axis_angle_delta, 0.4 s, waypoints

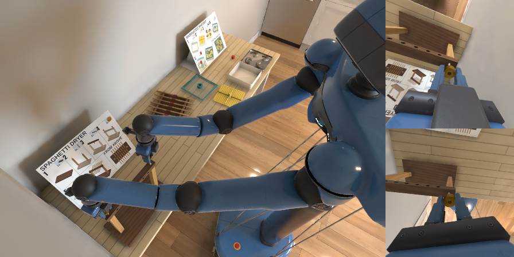R 639 107 326, 2 1 -100, -1 -100 -1, 27. L 719 361 309, 0 0 -100, 16 99 0, 27. Base. Camera 356 560 1234, 13 -58 -81, -96 -26 4

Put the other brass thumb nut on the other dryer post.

right position: -0.3 0.5 -1.7; rotation: -0.07 0.10 0.99 9.4; gripper: 0.0
left position: 0.0 0.0 0.0; gripper: 0.0
base: 0.0 0.0 0.0
